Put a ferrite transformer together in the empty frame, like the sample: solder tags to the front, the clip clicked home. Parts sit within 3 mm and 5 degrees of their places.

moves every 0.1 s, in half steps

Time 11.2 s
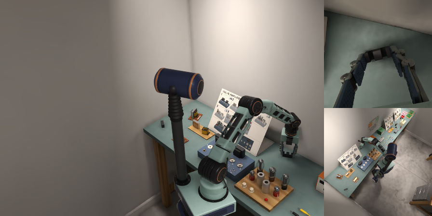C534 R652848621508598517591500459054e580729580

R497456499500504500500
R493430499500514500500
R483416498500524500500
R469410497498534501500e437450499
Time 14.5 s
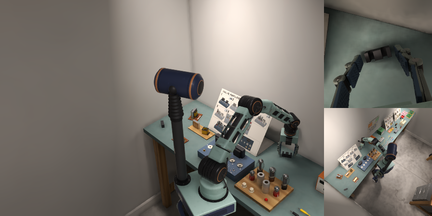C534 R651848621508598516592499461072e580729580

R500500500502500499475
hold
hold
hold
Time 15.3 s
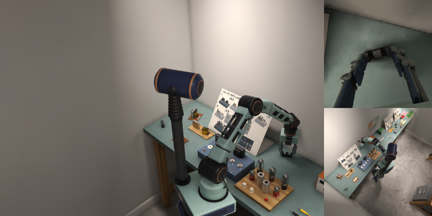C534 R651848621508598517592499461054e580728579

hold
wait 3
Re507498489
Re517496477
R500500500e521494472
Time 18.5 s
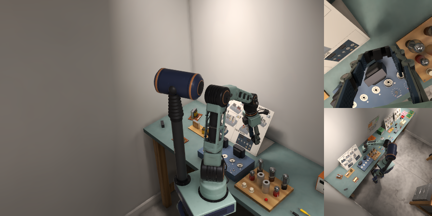C534 R598808616517598505528500404054e537695555

B496509507
B493513510
B491517513
B489521515
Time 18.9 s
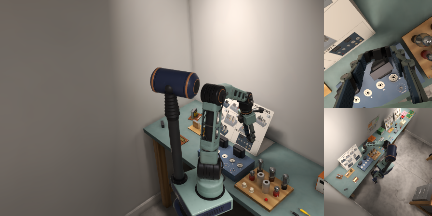C534 R591808622517598506531500405054e531695560

B487524518
B486527521
B485530522
B483532524
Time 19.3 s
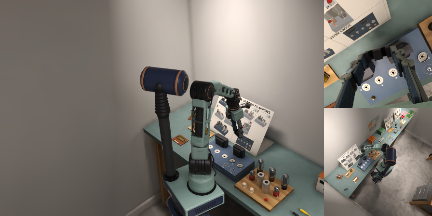C534 R576808635516598507537500407054e520695569

B481534526
B480536527
B481536527
B480537529
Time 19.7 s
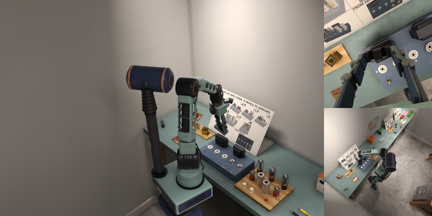C534 R553808651516598508544500410054e503695580

B480538529
B480537528
B481536527
B481535526
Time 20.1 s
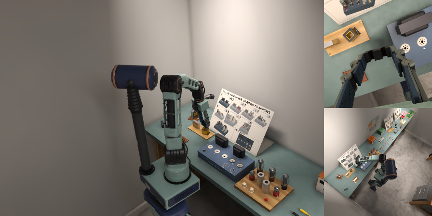C534 R528808665515598509552500414054e484695591

B482533525
B484531523
B485529522
B486526519
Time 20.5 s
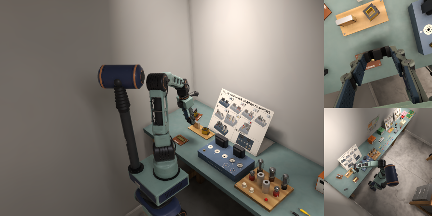C534 R506808676514598510558500418054e468695598

B488522517
B490519515
B492515512
B494511508
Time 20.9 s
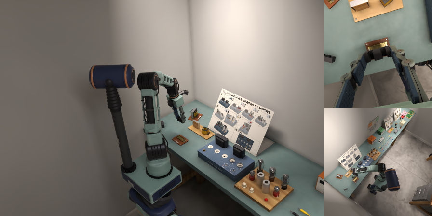C534 R492808682514598511561500421054e457695602

B497507505
hold
hold
hold
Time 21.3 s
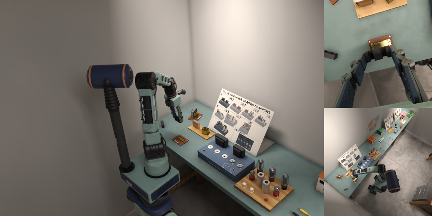C534 R490808683514598511562500422054e455695603

hold
hold
R500522498
R502546498
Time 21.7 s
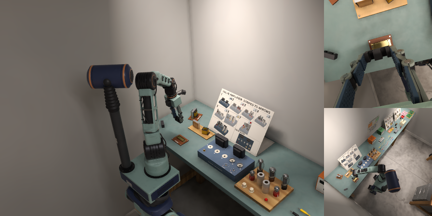C534 R490810682514598511562500422054e455695604

R504574497
R504590497
R502596498
R501594496502500498500
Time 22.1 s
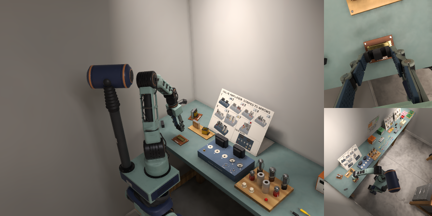C534 R490829682514598511562500422054e455700615

R501576496
R500550498
R500524500
R500508500
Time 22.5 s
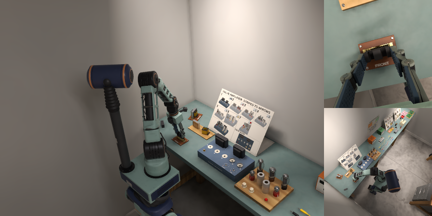C534 R490841682515598512562500422054e456704623

hold
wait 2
R500502500
R500506500500502500500
R500510500
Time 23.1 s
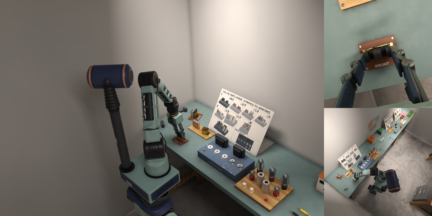C534 R490842682514598512562500421054e456705624

R500510500
R500510500
R500510500
R500510500
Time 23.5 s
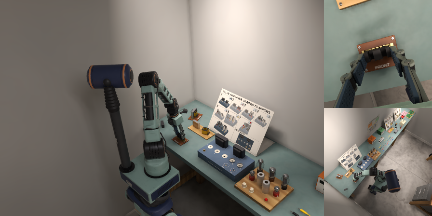C534 R490844682515598512561500421054e456706625

R500508500
R500508500
R500508500
R500506500
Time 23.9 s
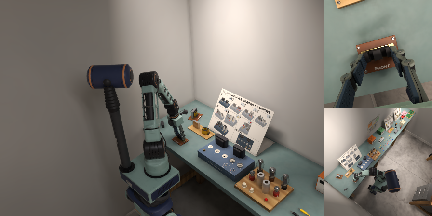C534 R490846682515598512561500421054e456707627

hold
hold
R500500500
hold
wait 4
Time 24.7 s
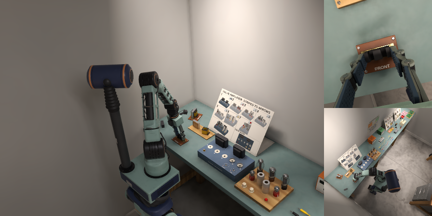C534 R490846682515598512561500421054e456707627

R500500500500500500514
hold
hold
hold
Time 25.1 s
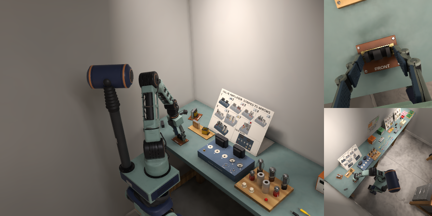C534 R490846682515598512561500421068e456707627

hold
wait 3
R500480500
R506458501498498500497
R535450507497492504500
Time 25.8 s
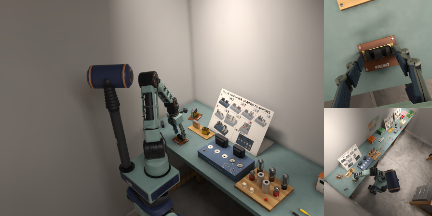C534 R491842682515598511562500421068e456705624

R569456515495484507500
R592464522493480509500
R596474524493478509500
R602482525491476507500
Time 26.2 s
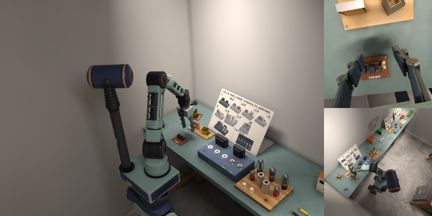C534 R508833686508599508572500431065e469706623

R602488525491476507500
R600496525493478507500
R592504522493480507500
R565516516494486503500
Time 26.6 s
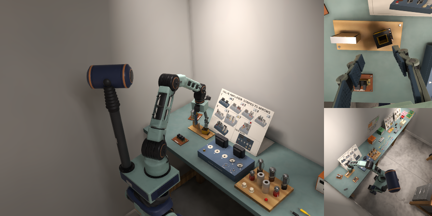C534 R530832691501600501583500444065e484716630

R536526509498494500500
R513518504
hold
hold
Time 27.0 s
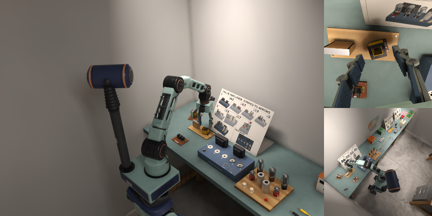C534 R535836692500600500584500446065e488720633

hold
R500516502502498500492
R498532502
R498538500500498500500
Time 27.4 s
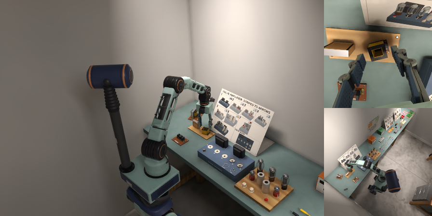C534 R535839692500600501585500447057e489721634

R498532502
R500520500
hold
hold
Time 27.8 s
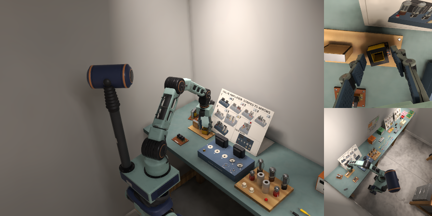C534 R535844692501600501585500447057e490723635

R498500500500500500477
hold
R500500500
hold
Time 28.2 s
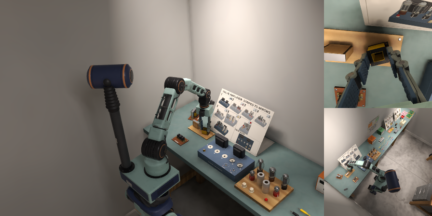C534 R535844693501600501585500447039e490723635

hold
hold
R500500500500500500494
hold
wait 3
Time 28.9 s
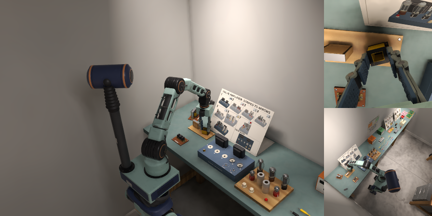C534 R535844692501600501585500447039e490723635

R494480499500504500500
R488462498500512500500
R473458494500534500500
R458468489500556500500
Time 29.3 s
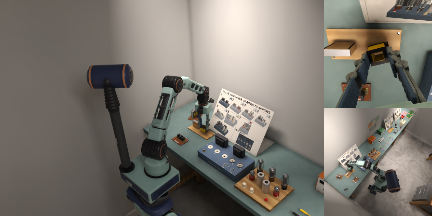C534 R532838692501600501578500437039e486719633

R450478488498566500500
R450482488498568500500
R452486488500568502500
R450486488500570502500e449482495
